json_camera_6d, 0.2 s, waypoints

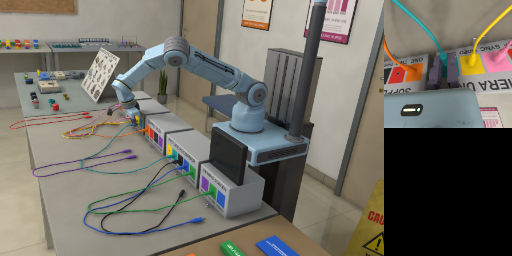R -276 -24 1567, 16 86 48, -49 -35 80, 11. Base. Camera 630, 7 -93 -37
{"arm": {"position": [-0.276, -0.024, 1.567], "rotation": [-0.857, 0.363, -0.365, -0.488, -0.351, 0.799], "gripper": 0.011}, "base": [0.000, 0.000, 0.000]}

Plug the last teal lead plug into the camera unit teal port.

{"arm": {"position": [-0.270, -0.026, 1.571], "rotation": [-0.856, 0.362, -0.370, -0.492, -0.348, 0.798], "gripper": 0.000}, "base": [0.000, -0.001, 0.000]}
